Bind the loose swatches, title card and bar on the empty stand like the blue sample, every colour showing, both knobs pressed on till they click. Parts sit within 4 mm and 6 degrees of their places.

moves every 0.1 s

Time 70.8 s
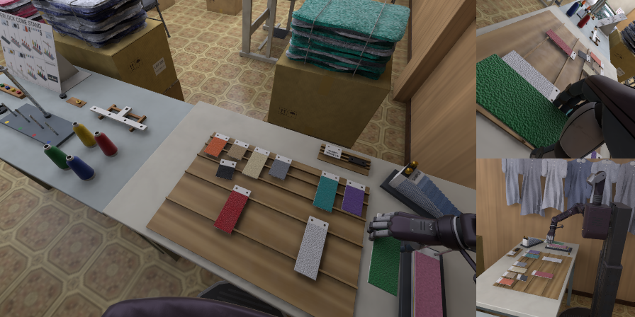C554 R591632286500600500410500544054t513505605i518571605m503572605r489572602l476568592e616559221 E515554

R554500478
R554501478
R552502479
R542504483
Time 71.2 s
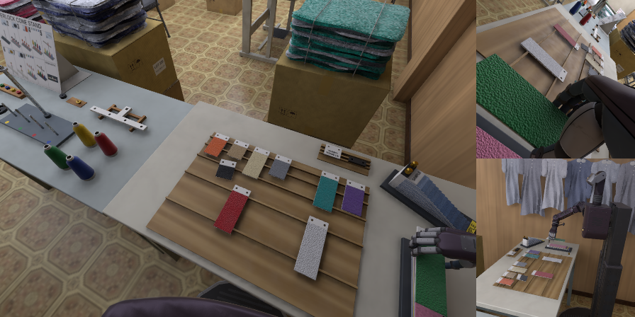C554 R612633277500600501410500543054t513505605i518571605m503572605r489572602l476568592e616555217 E515554

R530505488
R515504493
R505501498
hold
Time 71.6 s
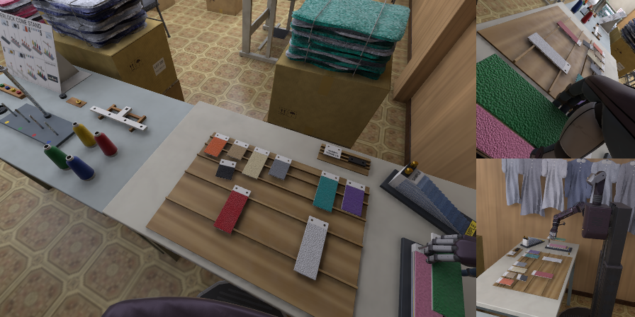C554 R618634275500600500410500543054t513505605i518571605m503572605r489572602l476568592e615556217 E515554

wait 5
R499499501
hold
hold
hold
R502500498499499500500
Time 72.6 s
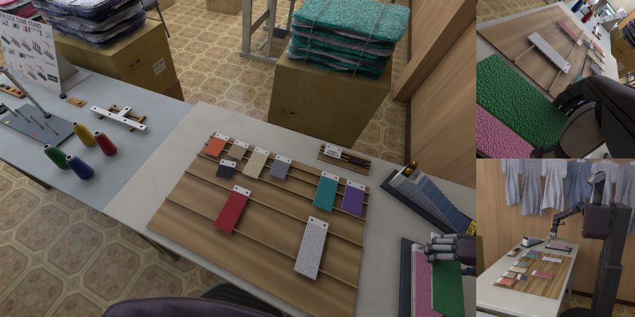C554 R618634275501600500410500543054t513505605i518571605m503572605r489572602l476568592e616556217 E515554

R506500496499498501500
R506501496
R504503497
R501504498
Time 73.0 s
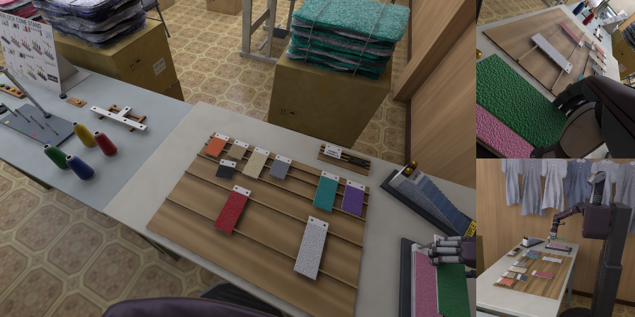C554 R621635274499600499409500542054t513505605i518571605m503572605r489572602l476568592e615557218 E515554

R499505500
R499506500
R499506500
R499504500
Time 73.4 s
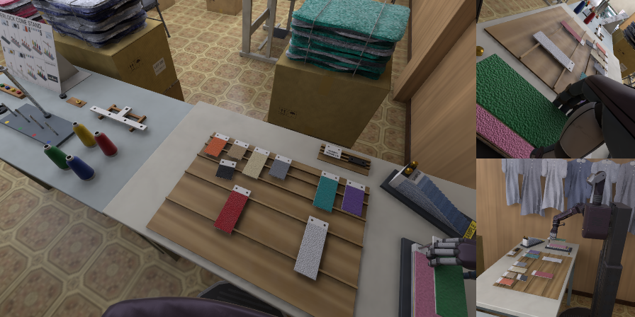C554 R621637273500600499409500542054t513505605i518571605m503572605r489572602l476568592e615558219 E515554

hold
hold
hold
R499502500
R499505500
